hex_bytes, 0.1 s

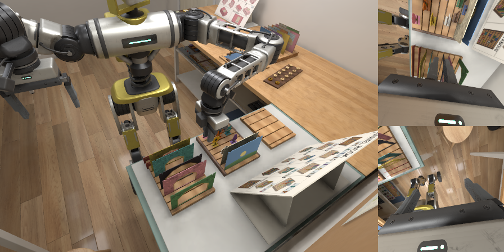R -352 360 392, 0 100 0, -92 0 -38, 110. L 75 518 434, 0 100 0, 50 0 -87, 14. Base. Camera 700, 1 73 68, 100 -2 0

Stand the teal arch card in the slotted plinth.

8008008008008008000006EE7AB802800800800DE8800800800
